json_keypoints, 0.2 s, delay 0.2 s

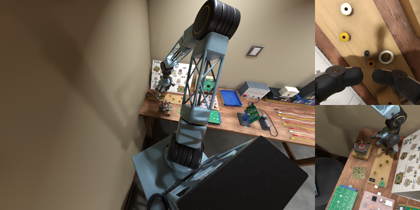R 611 -252 93, 0 1 -100, -24 97 1, 12, tips 0 -18 158, 30 125 157, 0 17 160, -30 125 157. Base. Camera 5 167 836, 53 -29 -80, -49 -87 0
{"arm": {"points": [611.6, -253.1, 212.8, 614.9, -267.7, 92.7, 607.3, -237.1, 92.9], "thumb": [0.0, -18.3, 157.9], "index": [30.3, 124.5, 156.7], "middle": [0.0, 16.5, 160.1], "ring": [-30.3, 124.6, 157.0]}, "base": [0.0, 0.0, 0.000]}

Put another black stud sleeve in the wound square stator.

{"arm": {"points": [610.8, -252.1, 159.6, 615.1, -267.6, 39.7, 607.4, -236.9, 39.6], "thumb": [0.0, -18.5, 158.0], "index": [30.3, 124.6, 156.6], "middle": [0.0, 16.6, 160.0], "ring": [-30.3, 124.4, 157.3]}, "base": [0.1, 0.0, 0.000]}
